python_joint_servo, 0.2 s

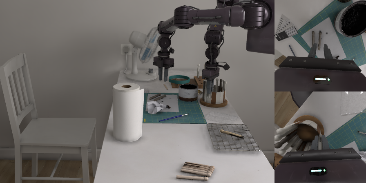R joints 96 -7 -123 102 -55 -1 17, 318 62 85, 0 1 -100, 0 100 1, 12. L joints 87 14 -108 59 -72 7 43, 583 111 117, 0 0 -100, -100 6 0, 25. Torso joints 760. Base. Camera -503 1811 687, 57 -76 -31, -80 -60 0
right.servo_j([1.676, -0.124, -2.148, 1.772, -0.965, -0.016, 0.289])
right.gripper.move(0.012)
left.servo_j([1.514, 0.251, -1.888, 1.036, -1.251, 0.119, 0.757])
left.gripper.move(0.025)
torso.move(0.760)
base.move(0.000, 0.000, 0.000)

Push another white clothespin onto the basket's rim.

right.servo_j([1.625, -0.134, -2.178, 1.730, -0.955, -0.040, 0.262])
right.gripper.move(0.000)
left.servo_j([1.520, 0.250, -1.887, 1.036, -1.257, 0.123, 0.756])
torso.move(0.756)
